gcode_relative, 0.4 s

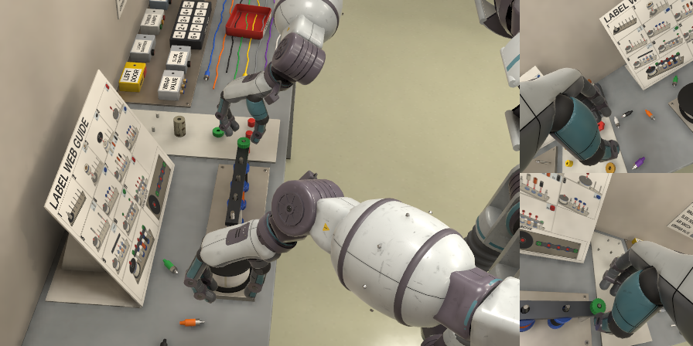R 566 -114 990, 0 1 -100, 89 -46 0, 41, tips 21 27 153, 33 89 155, 9 88 154. L 535 404 1075, 0 -1 -100, -100 -1 0, 44, tips 21 -26 153, 30 -90 155, 6 -90 154. Base. Camera 438 1240 2088, 5 -74 -67, -100 -8 2

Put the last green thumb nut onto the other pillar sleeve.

T1 G91 G1 X23.6 Y-51.3 Z10.3 A0.2 B0.1 C13.1 S40.7
